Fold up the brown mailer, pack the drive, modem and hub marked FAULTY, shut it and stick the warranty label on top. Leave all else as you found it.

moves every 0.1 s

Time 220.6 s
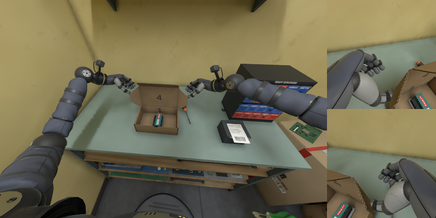C546 R541595374430571500500500600048t515515624i521578625m504579625r488579622l472581609e623555285 L457595382569571487482500402048t515485624i521421625m504422625r487421622l472419609e402596294 E507546

hold
hold
hold
L500499499
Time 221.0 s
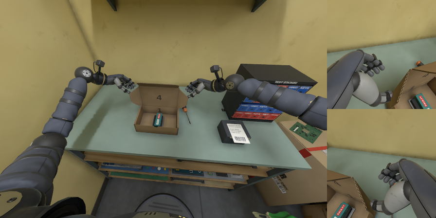C546 R541595374430571500500500600048t515515624i521578625m504579625r488579622l472581609e623555285 L457595382569571487482500402048t515485624i521421625m504422625r487421622l472419609e402596294 E507546

hold
hold
R499500499 L502500498
R491500493500496500500 L509501491500504500500
R482500487500493500500 L517501484500508500500
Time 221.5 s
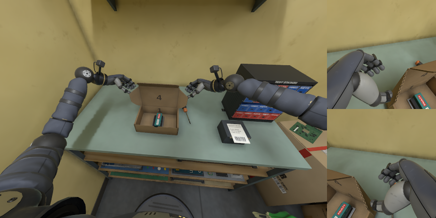C546 R539595373430571499498500600048t515515624i521578625m504579625r488579622l472581609e623555285 L459595381569571486480500402048t515485624i521421625m504422625r487421622l472419609e402596294 E507546

R479501487500491500500 L519501484500510500500
R480500490500491500500e494504506 L517501487500509500500
R482501493500491500500e493502507 L516500490500508500500t501500501
R483500495500493500500 L516500492500507500500
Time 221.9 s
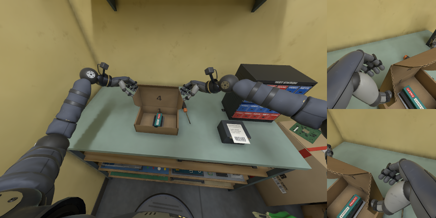C546 R532596368430571491487500599048t514515624i521578625m504579625r488579622l472581609e620557287 L465595375567571478468500405048t514485624i521421625m504422625r487421622l472419609e404597294 E507546

R484500497500496500500 L516500494
R485500497t502500500 L514500494500502500500t502500500
R489502490503500500500 L509502487503501499500t503500500
R493505482507500500500t503501500 L503505480507500499500
